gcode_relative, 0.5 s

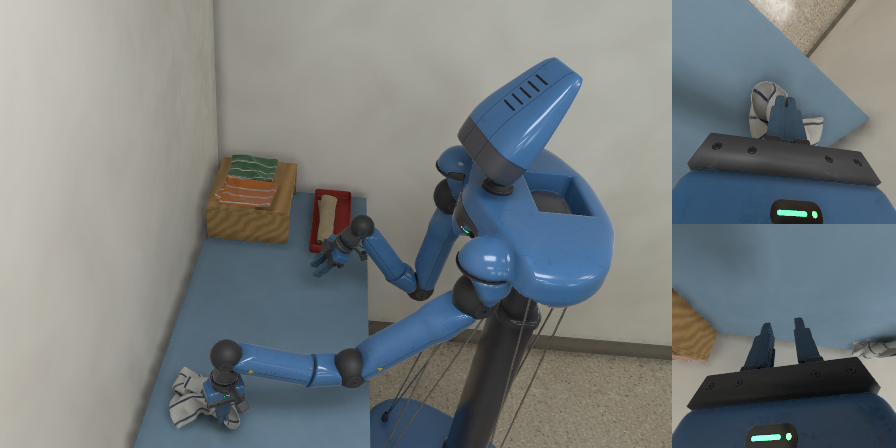R 465 -198 976, 57 0 -82, -28 94 -20, 30. L 676 337 916, 6 2 -100, 88 46 6, 3. Base. Camera 471 1289 2245, -3 -81 -59, -100 -3 9

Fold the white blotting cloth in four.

T2 G91 G1 X-23.1 Y-42.6 Z39.3 A4.0 B-6.8 C-7.7 S0.0
